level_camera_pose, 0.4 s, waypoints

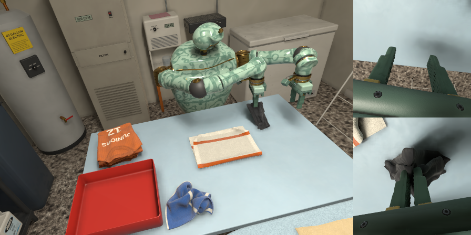R 326 671 951, 3 100 -3, 5 3 100, 7. L 491 632 872, 1 100 -1, -8 1 100, 50. Base. Camera 1584, -7 60 80, 99 12 0
R582668488503600497505503600007 L623658468501600499492501600050 B500500500

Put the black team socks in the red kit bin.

R574648484506599491499510600007
